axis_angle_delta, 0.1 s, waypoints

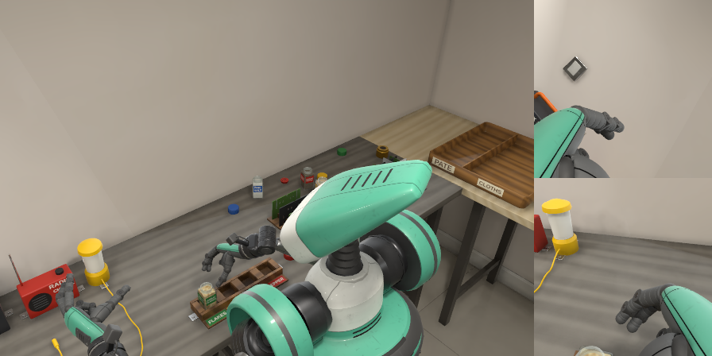R 450 83 115, 4 58 -82, 100 -9 -1, 60, tips 15 9 125, 24 84 125, 6 84 125, -10 39 63, -22 39 57. L 335 424 391, 76 -65 2, -64 -75 -18, 96, tips 15 12 123, 23 -106 124, 6 -106 125, -10 -40 66, -21 -39 60. Base. Camera -437 571 1130, 65 -51 -56, -62 -79 0

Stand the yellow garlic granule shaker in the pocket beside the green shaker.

right position: 1.4 -5.8 1.1; rotation: 0.05 -0.01 -1.00 10.5; gripper: 6.1; thumb: 0.0 0.0 0.0; index: 0.0 0.0 0.0; middle: 0.1 0.0 0.0; ring: 0.0 0.0 0.2; little: 0.0 0.0 0.2
left position: 0.0 -0.1 0.0; rotation: -0.91 0.31 0.27 0.4; thumb: 0.0 0.0 0.0; index: -0.1 0.0 0.0; middle: 0.0 0.0 0.0; ring: 0.0 0.0 0.0; little: 0.0 0.0 0.0
base: 0.0 0.0 0.0
